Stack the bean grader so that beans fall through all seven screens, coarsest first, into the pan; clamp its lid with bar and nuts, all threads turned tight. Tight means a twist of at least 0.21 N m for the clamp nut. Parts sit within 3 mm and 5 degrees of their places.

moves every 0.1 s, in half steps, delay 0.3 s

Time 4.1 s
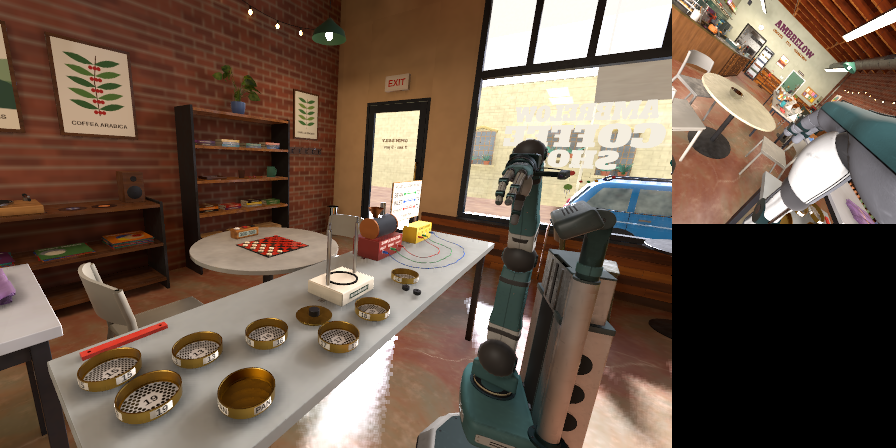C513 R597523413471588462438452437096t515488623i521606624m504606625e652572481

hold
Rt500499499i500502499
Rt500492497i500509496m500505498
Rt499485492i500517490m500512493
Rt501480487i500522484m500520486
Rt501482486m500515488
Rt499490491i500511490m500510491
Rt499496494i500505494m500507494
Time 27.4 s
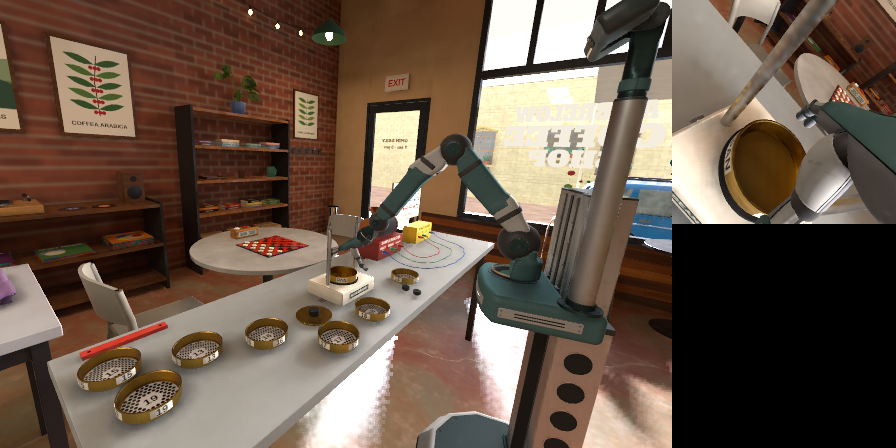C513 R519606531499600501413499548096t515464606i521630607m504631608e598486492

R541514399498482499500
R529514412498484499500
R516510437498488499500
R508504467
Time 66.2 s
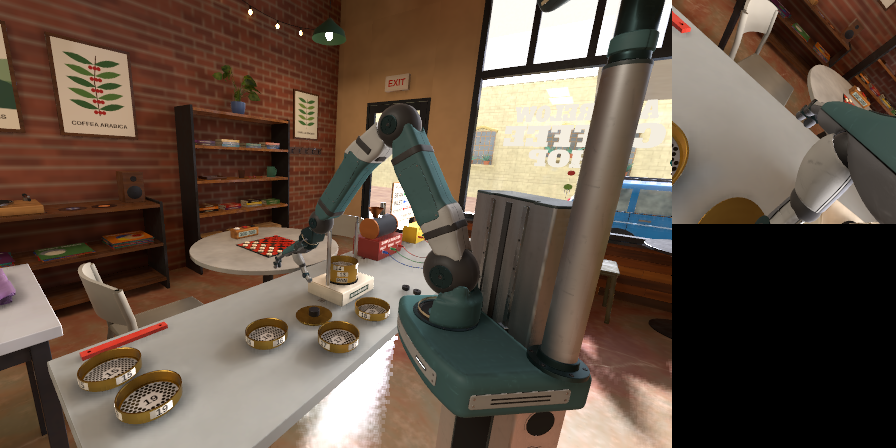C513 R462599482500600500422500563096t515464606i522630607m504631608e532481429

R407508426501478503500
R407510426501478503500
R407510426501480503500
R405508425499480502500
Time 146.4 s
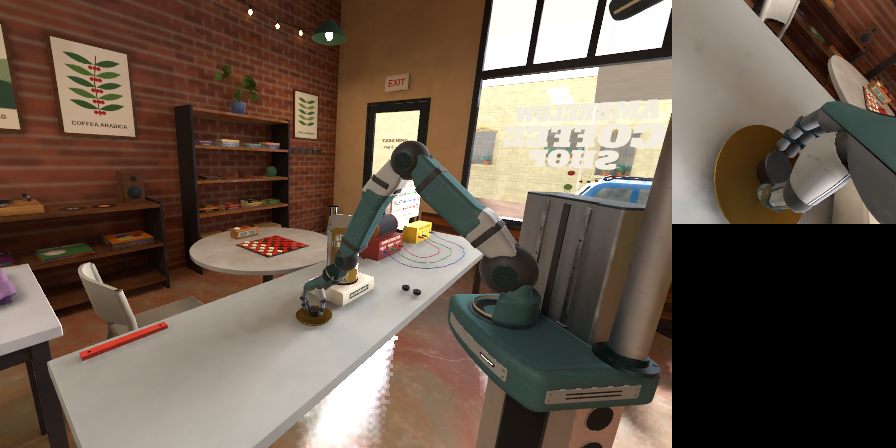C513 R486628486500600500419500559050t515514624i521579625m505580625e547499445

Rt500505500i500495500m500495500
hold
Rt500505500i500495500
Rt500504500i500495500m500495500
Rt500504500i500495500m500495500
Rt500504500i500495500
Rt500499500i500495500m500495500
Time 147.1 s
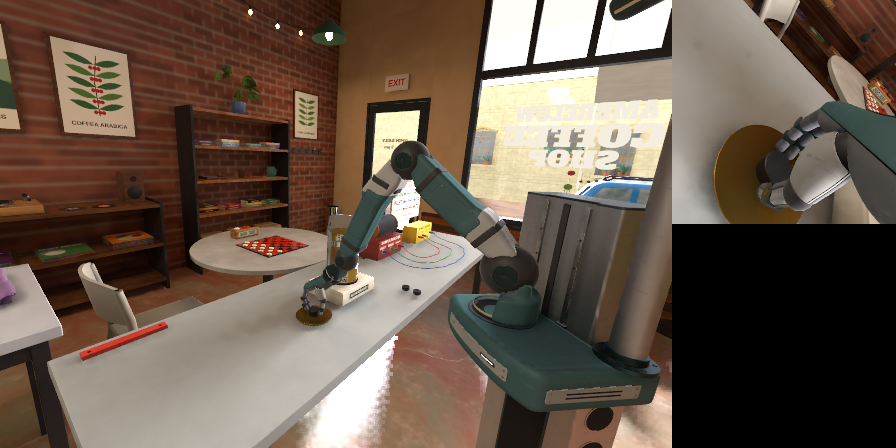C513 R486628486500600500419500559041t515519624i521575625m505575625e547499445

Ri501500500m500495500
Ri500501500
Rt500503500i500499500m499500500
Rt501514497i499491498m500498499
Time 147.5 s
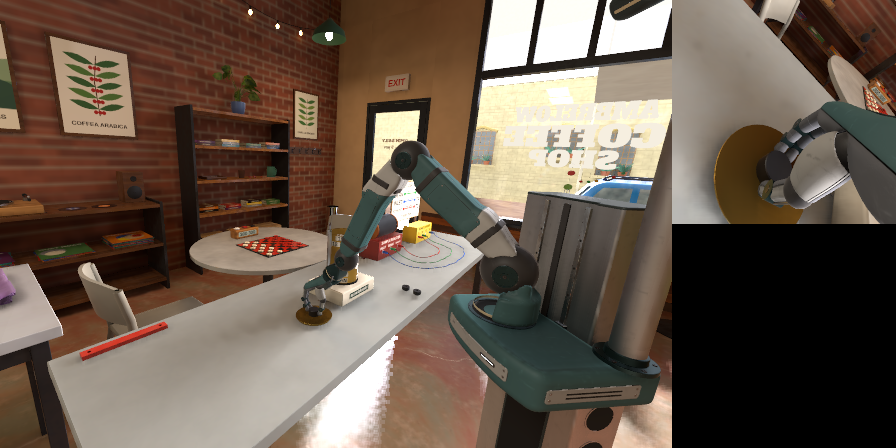C513 R486628486500600500419500559034t515520625i521570626m505569625e547499445

Rt501521495i499487497m500496498
Rt501517496i500489497
R500500500t501518496i500487497m500494498
Rt502521495i500485496m500493498
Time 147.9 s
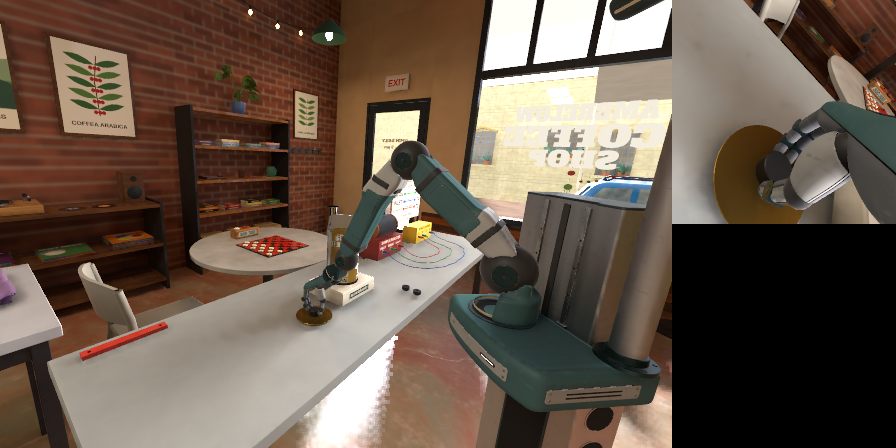C513 R486628485500600500419500559032t515521624i521569625m504568625e547499445

Rt502522494
Rt502524493i499484495m500492497
R500484500i499483495
R500454500t502525493m501492497
R500422500t502526492i499481494m501491497
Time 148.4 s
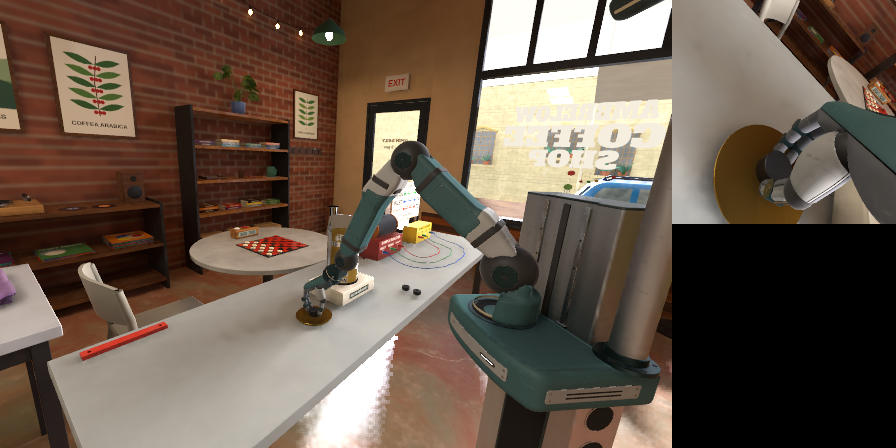C513 R486628486500600500419500559030t515522624i522568625m504567625e547499445

R500400500t502528492i498480494
R503392502500502500500t503531490i498479493m500490497
R513392505
R525396513500506500500
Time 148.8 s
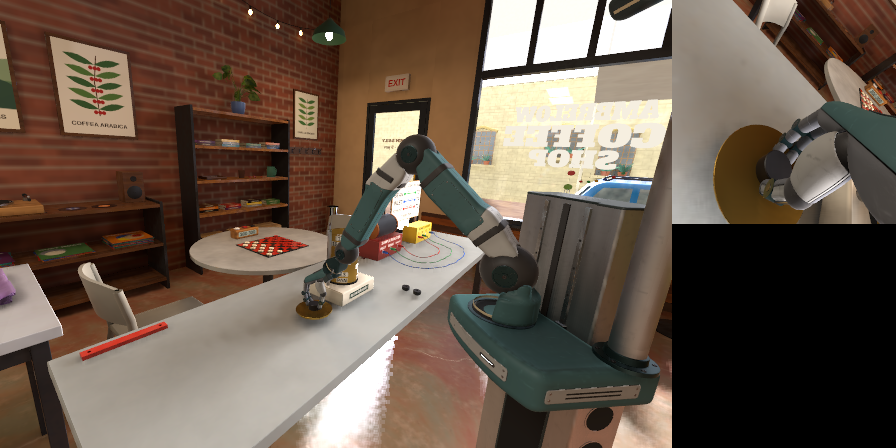C513 R486617486500600500419500559030t515523624i522568625m504567625e554491440

R539400521500508500500
R554410530498512499500
R567420535498514499500
R572426540500516500500
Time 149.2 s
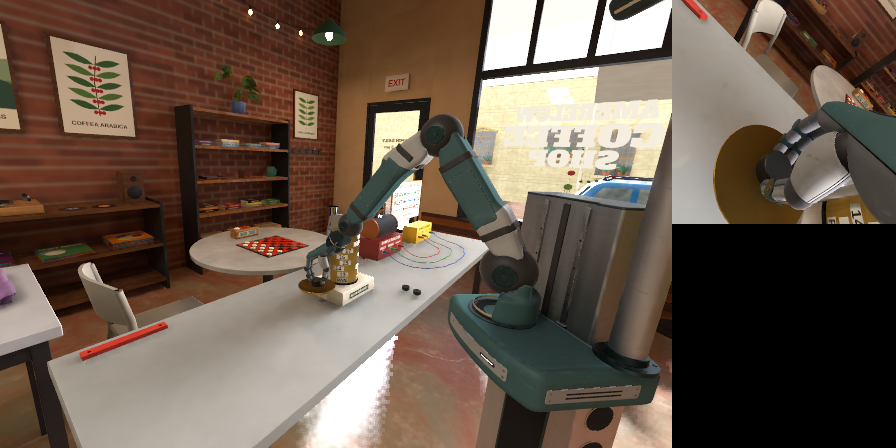C513 R488598487500600500420499560029t515523624i521568625m503567625e563483434

R575428542500518500500
R575430542500518500500
R577428543500518500500
R578430546499518497500
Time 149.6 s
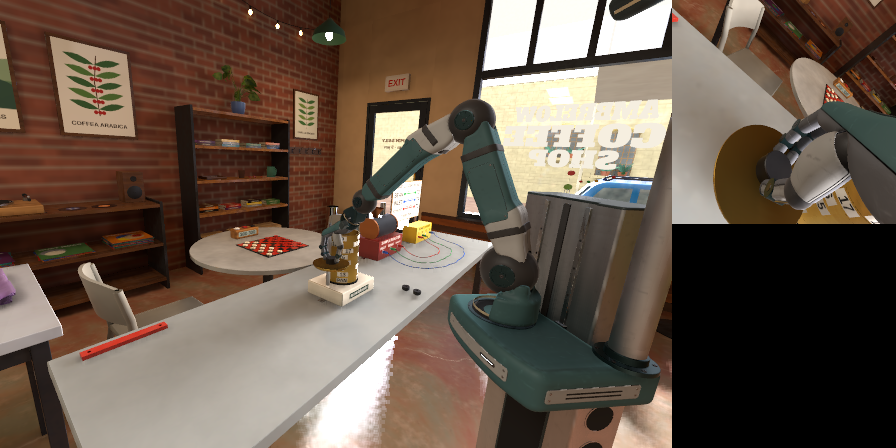C513 R501580493499600500427499568029t515523624i521568625m503567625e577476428

R576434552499520497500
R570446567500520500500
R557462585500520500500
R533480598500516500500
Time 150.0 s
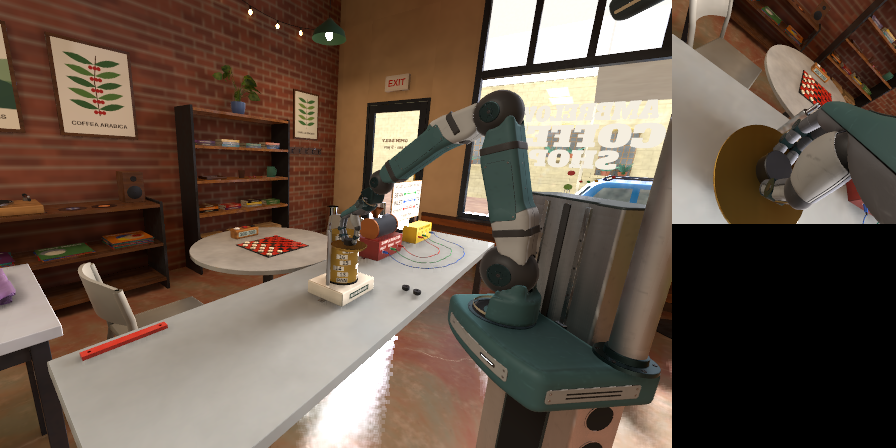C513 R517564502500600500437500578029t515523624i521568625m503567625e589472420

R497494603500510500500
R464502600
R441504588500498500500
R434504573502496501500
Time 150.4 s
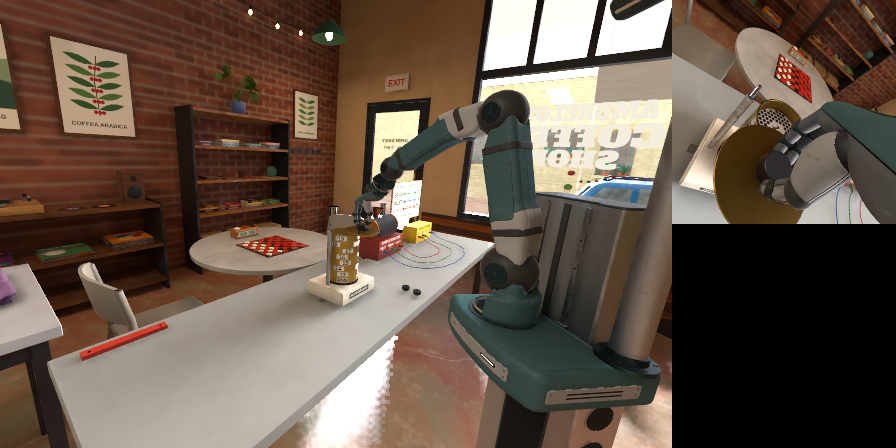C513 R526557519500600500448500586029t515523624i521568625m503567625e586474428

R440504555502494501500
R455504536
R478502517
hold
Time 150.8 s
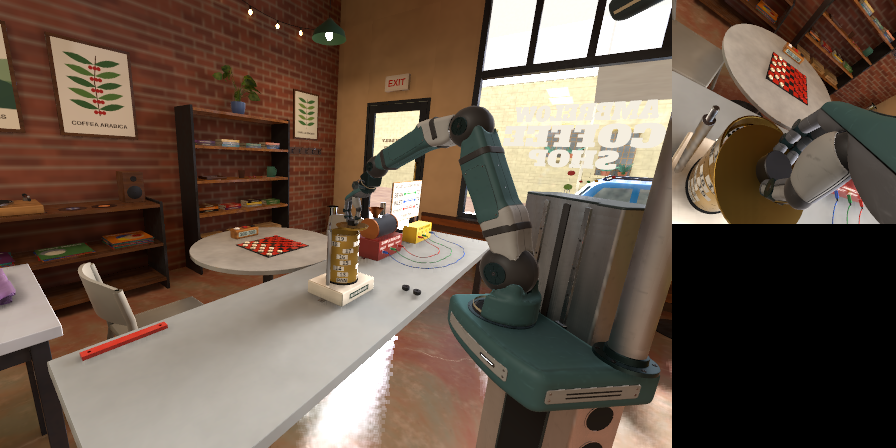C513 R514558535500600499448501585029t515523624i521568625m503567625e577481442

hold
hold
hold
hold
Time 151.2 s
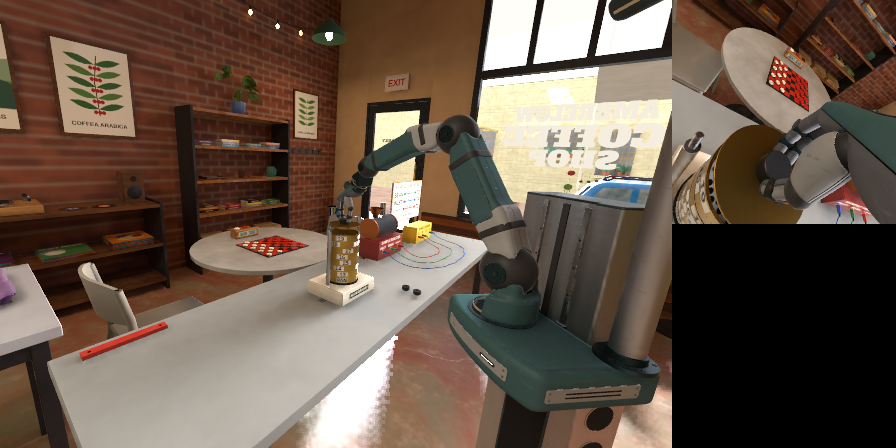C513 R511558539500600500446500584029t515523624i521568625m503567625e575482444

hold
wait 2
R499508502497500498500
R497516505493500496500
R497520505491500495500
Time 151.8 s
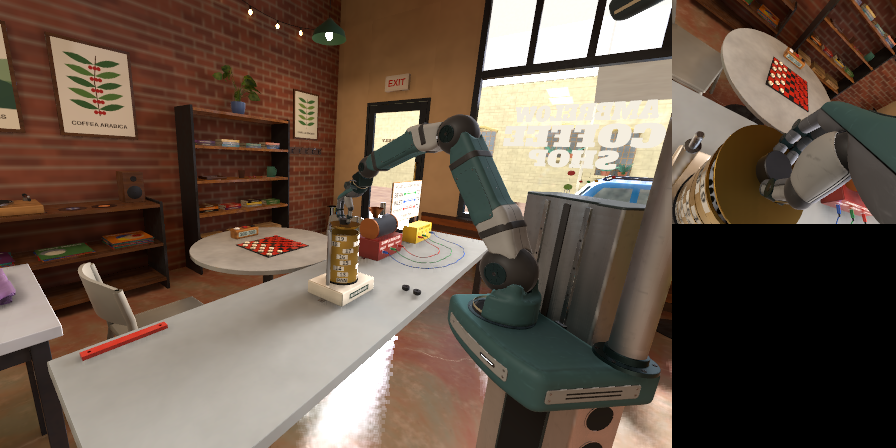C513 R510558539500600500446500584029t515523624i521568625m503567625e575482444

R498516503493500496500
R500514500495500497500
R500510500
R499508502
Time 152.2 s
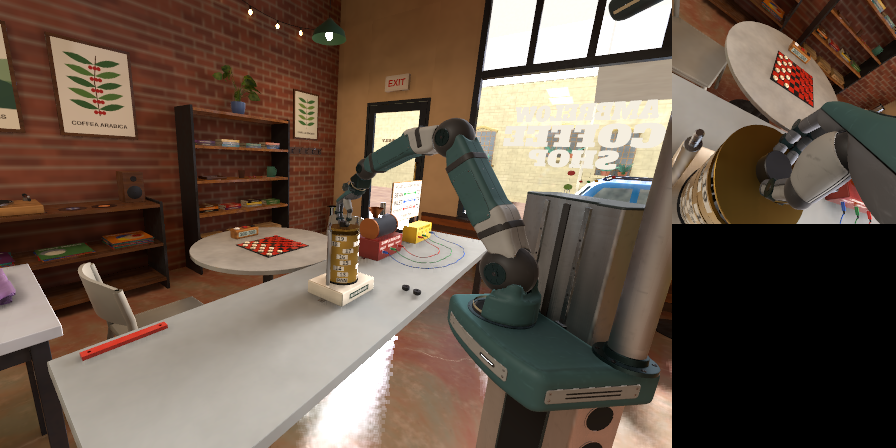C513 R510562539503600495447506584029t515523624i521568625m503567625e573485448

R499506502
R499506502503500502500
R500506500505500503500
R501506498505500503500
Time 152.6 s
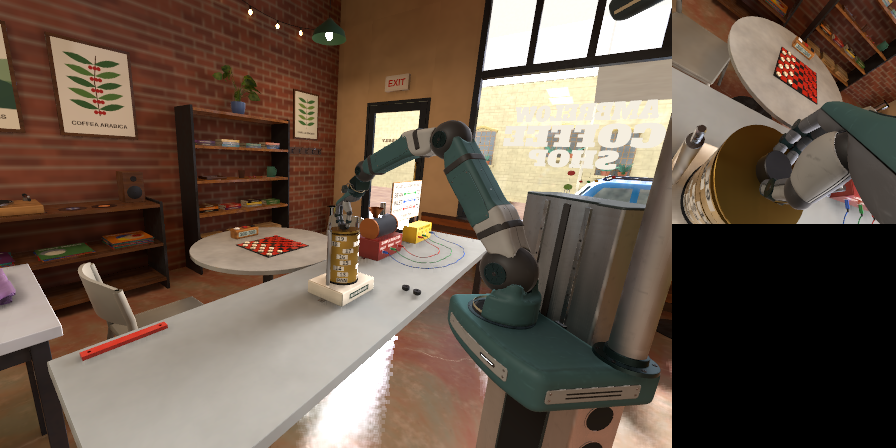C513 R510564540504600494447507584029t515523624i521568625m503567625e572485449

R502504497507500504500
R502504497507500504500
R503504495
R502502497502500501500
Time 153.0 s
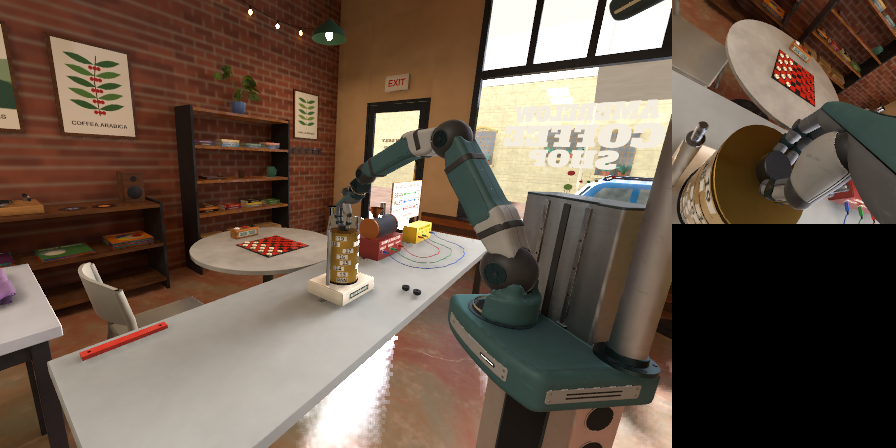C513 R510565540501600498446502584029t515523624i521568625m503567625e573485448

hold
R500500500
hold
Rt503524493i499483495m501492497
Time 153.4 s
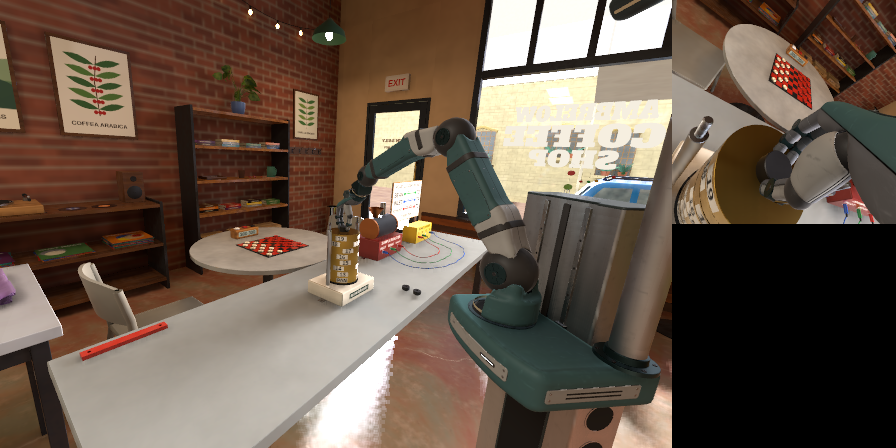C513 R510566539500600500446500584029t515523624i521568625m503566625e574484447

Rt501508499i499494499m500497499
Rt500499500i500501500m500501500
Rt500497500i500503500m500503500
Rt500496500i500505500m500505500
Rt500492500i500510500m500512500
Rt500494500i500508500
Rt500497500i500505500m501506500
hold
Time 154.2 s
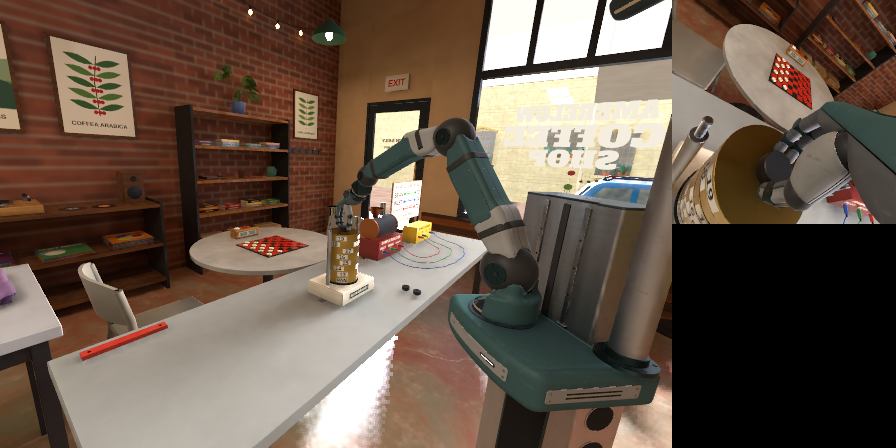C513 R510566539500600500446500584040t515517625i521574626m503573625e574484447

Rt500501500
R501494498
R509470493
R521446484
R548448461500504500500
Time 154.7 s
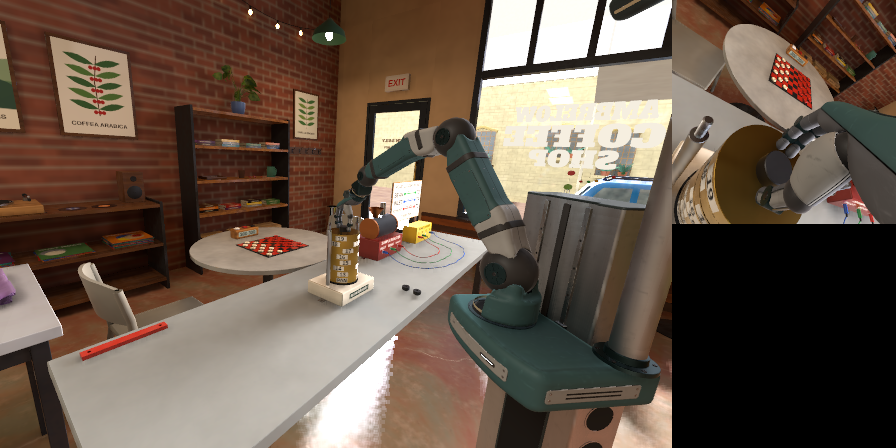C513 R510566539500600500446500584049t515515624i521579626m504579625e574484447

R570468437500506500500
R569494418
R553518406498498499500
R517540403498492499500
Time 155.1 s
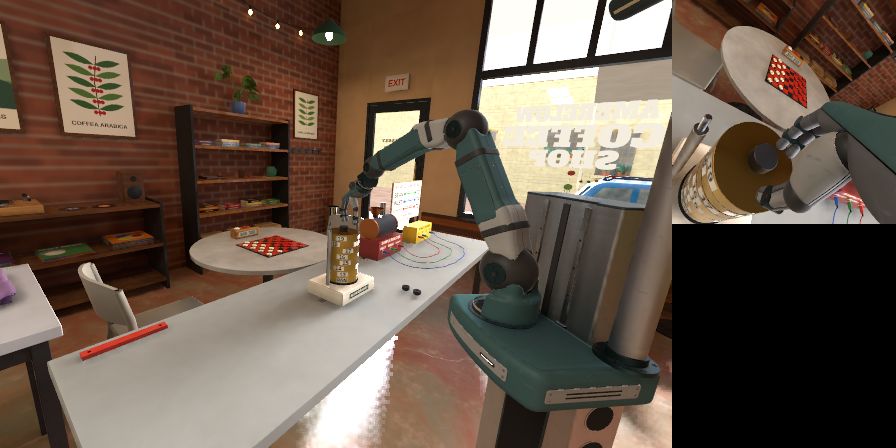C513 R517557534500600500448500585049t515515624i521579626m504579625e578480441

R481554410498486499500
R450568427498482499500
R431574443498480499500
R418578466500482500500
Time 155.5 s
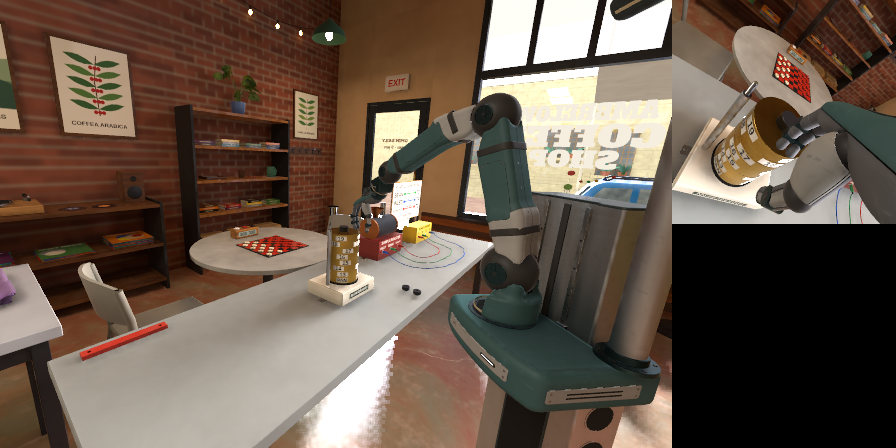C513 R524563513500600501444499583049t515515624i521579626m504579625e587473425

R410578484500484500500
R405578495500486500500
R404576501500486500500
R406576502499488502500
